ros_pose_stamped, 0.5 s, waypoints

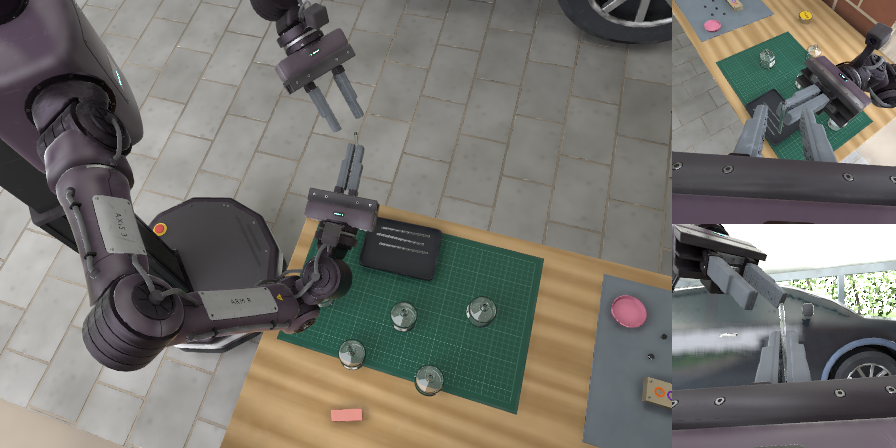R 437 -373 254, 63 70 32, 74 -67 0, 4. L 442 -337 304, 10 -78 -62, -99 -12 0, 32. Camera 258 -793 971, 12 41 -91, 89 -45 -9
right_pose: {position: {x: 0.4374, y: -0.3729, z: 0.2541}, orientation: {x: -0.532, y: -0.238, z: -0.743, w: 0.330}}
right_gripper: {position: 0.0039}
left_pose: {position: {x: 0.4421, y: -0.3371, z: 0.3043}, orientation: {x: 0.674, y: -0.595, z: 0.329, w: 0.290}}
left_gripper: {position: 0.0319}

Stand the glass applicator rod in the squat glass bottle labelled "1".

right_pose: {position: {x: 0.4373, y: -0.3729, z: 0.2541}, orientation: {x: -0.532, y: -0.238, z: -0.743, w: 0.330}}
right_gripper: {position: 0.0000}
left_pose: {position: {x: 0.4456, y: -0.3609, z: 0.2856}, orientation: {x: 0.675, y: -0.595, z: 0.326, w: 0.288}}
